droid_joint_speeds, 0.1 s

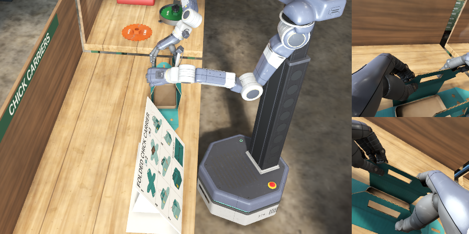R joints 48 83 -111 119 32 -72 114, 455 -140 1021, 9 23 -97, 92 -38 0, 88, tips 15 -4 124, 21 99 125, 4 98 125, -13 98 121, -28 98 106. L joints -22 28 12 81 39 -72 2, 526 -69 1027, -20 -66 -73, -93 36 -7, 0, tips 18 -41 124, 22 -52 124, 5 -52 125, -12 -52 123, -27 -52 109. Torso joints 698. Base. Camera 1032 1292 2199, -29 -65 -70, -92 38 3

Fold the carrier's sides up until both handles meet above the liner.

[0.00, 0.00, 0.00, 0.01, -0.01, -0.01, 0.01, 0.10, 0.000, 0.000, 0.000, 0.000, 0.000, 0.000, 0.000, 0.000, 0.000, 0.000, 0.000, 0.000, 0.000, 0.000, 0.000, 0.00, -0.01, 0.00, 0.01, 0.00, 0.00, 0.00, 1.00, 0.000, 0.000, 0.000, 0.000, 0.000, 0.000, 0.000, 0.000, 0.000, 0.000, 0.000, 0.000, 0.000, 0.000, 0.000, 0.000, 0.000, 0.000, 0.00]
